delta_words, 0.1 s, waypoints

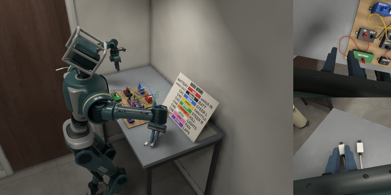R 34 1083 1076, -27 68 -68, -93 0 37, 13. L -236 906 1714, 7 100 4, 43 0 -90, 25. Base. Camera 1109, 0 57 82, 100 1 0

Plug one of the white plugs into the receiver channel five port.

R left 1 up 13 away 8 tipnear 1 close 13 L right 1 up 1 B500500500
